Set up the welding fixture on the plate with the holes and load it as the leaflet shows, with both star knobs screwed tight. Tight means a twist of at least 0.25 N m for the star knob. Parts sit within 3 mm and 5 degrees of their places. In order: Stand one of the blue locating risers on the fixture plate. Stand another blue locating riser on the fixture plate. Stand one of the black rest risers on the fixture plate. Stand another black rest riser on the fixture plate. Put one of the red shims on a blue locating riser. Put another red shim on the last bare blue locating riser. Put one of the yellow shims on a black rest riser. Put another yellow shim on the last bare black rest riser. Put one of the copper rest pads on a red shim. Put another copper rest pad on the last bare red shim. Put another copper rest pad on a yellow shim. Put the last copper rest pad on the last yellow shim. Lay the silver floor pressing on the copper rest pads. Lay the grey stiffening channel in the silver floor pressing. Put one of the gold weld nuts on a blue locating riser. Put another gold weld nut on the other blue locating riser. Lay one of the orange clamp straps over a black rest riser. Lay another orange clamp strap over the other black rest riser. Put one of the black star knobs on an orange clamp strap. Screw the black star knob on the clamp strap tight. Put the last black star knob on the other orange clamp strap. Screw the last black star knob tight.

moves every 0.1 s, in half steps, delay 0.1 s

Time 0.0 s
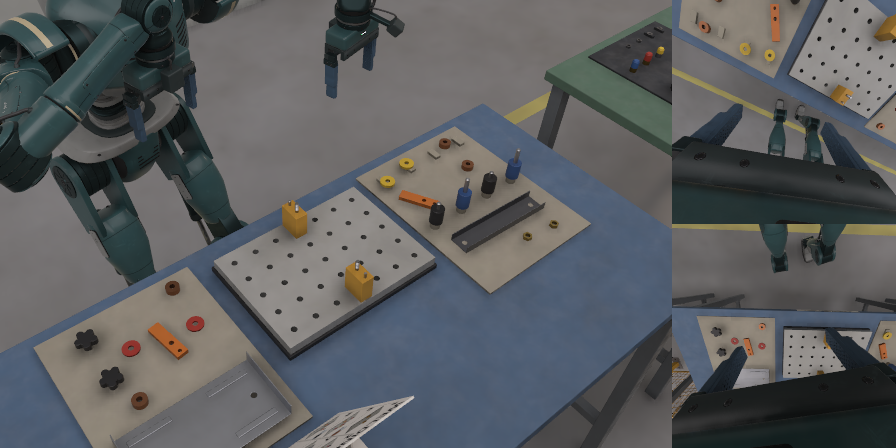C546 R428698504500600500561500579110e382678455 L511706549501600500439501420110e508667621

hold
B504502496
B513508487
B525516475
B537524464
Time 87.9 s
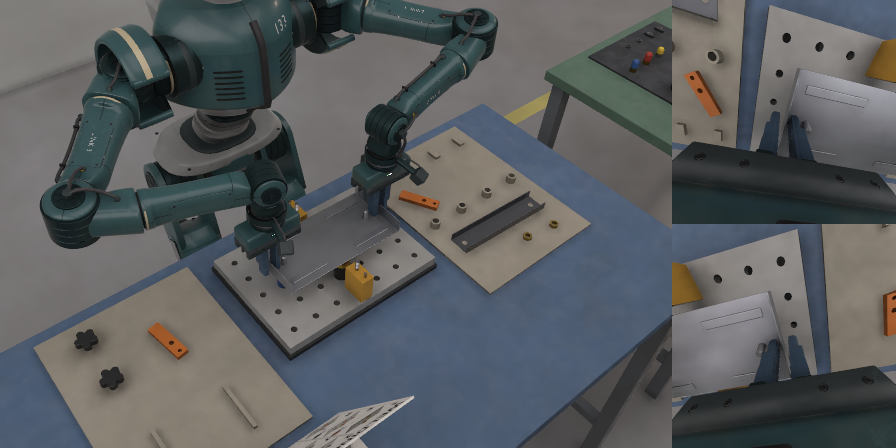C546 R473755467499600500421500439014e401698446 L526756508500600500421500439014e572690566

R500488500 L500488500
R500468500 L500472500
R486452492498498498504 L514452502500504500505
R462448480500496500500 L538440506500514500500
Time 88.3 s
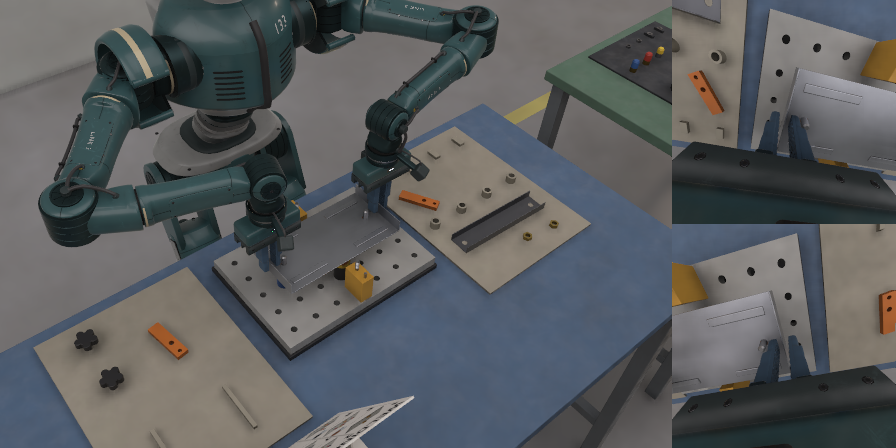C546 R473751467500600500421500439015e401697446 L526752508500600500421500439014e572689566

R436468463500494500507 L566450511500530500514
R418506453500492500500 L588482515500552500500e515490560
R409538449500490500508 L598512517500568500515e513504560
R407550449500490502500 L600526517500574498500e511514556
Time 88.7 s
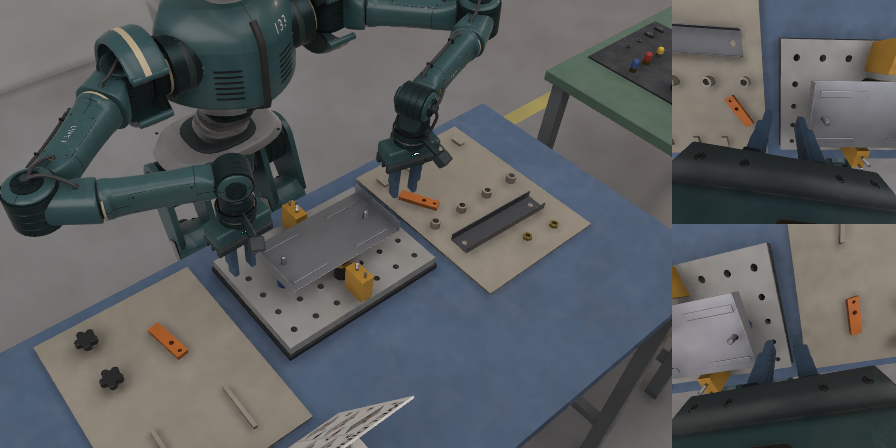C546 R459747459501600500424500435030e387694448 L540745511500600500407500462036e574685575

R407552449500490502500 L596534519500576498515e508516548
R409552447500490500500 L596536517500576500500
R411554449500490500500 L594538517500576500508
R414556451500490500500 L594536517500578498500
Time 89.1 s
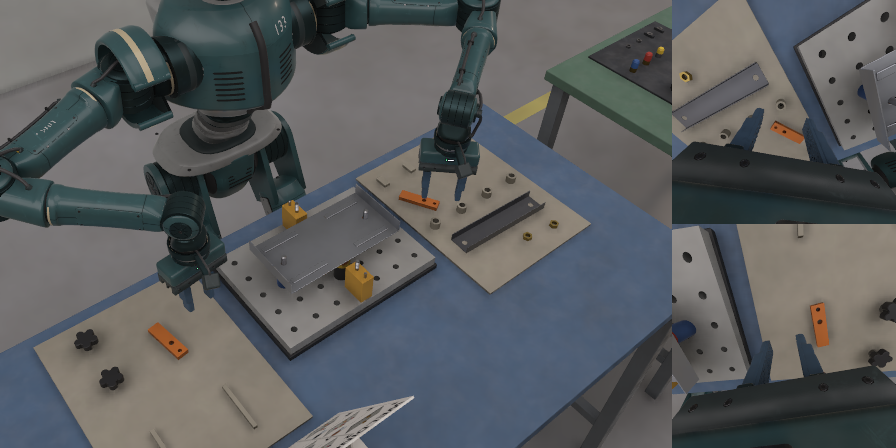C546 R440758449501600500429500430034e367696457 L560752515499600500401499515059e576688586

R430554461500492500504 L594538517498578498500
R454544476 L594540517500576500500
R478528488500500500497 L592542515500570500500e500510508
R492512496 L590546515500558498500e500510500
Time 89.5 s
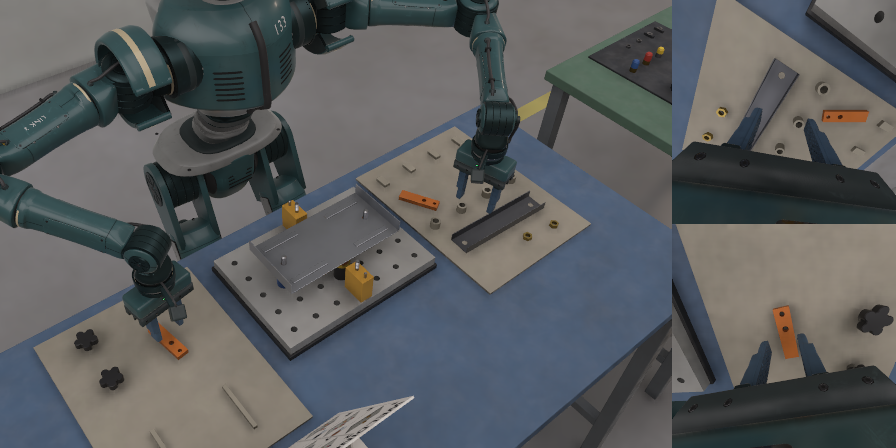C546 R427769442501600501432501427037e358695463 L580760518499600501423499564060e576692591

Re502494498 L574544513498540498500
L546538510500522500500
L522524504
R500502500 L508512500
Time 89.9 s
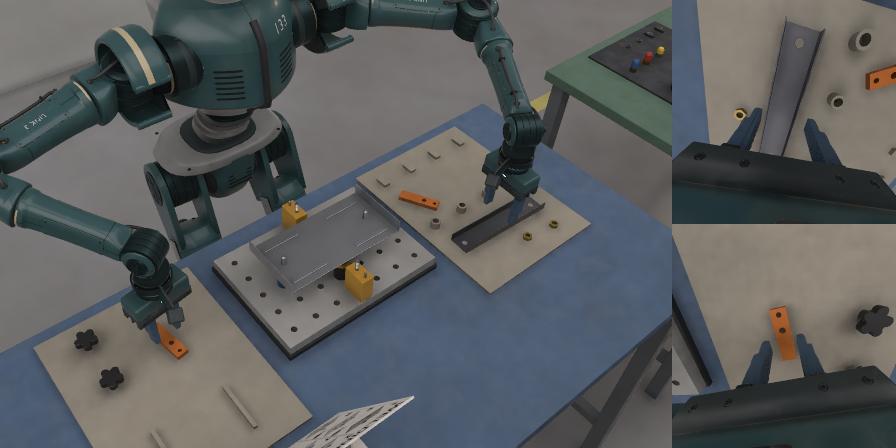C546 R427769441501600500432501427035e358695464 L593768521499600501441499581060e576694591

L502502498498500498500
hold
hold
L500512498
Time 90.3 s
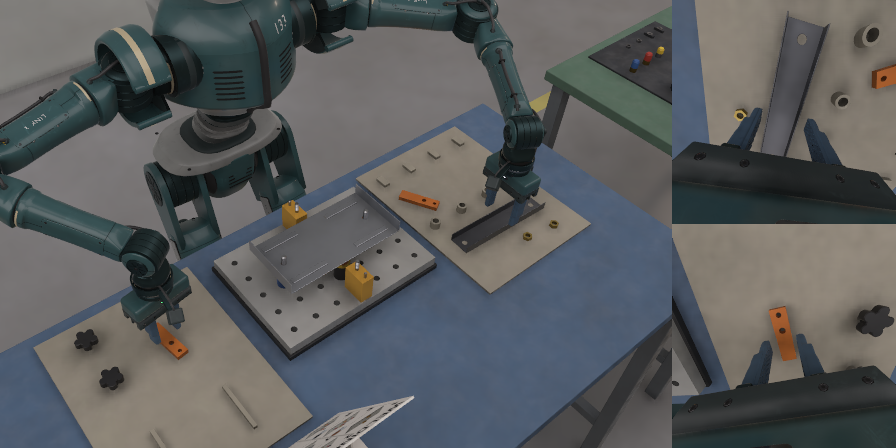C546 R427769441501600500432501427035e358695464 L593769521500600500442500581060e576695591

L500526496500502500500
L498534496
L498530498500500500460
L500518500500500500460
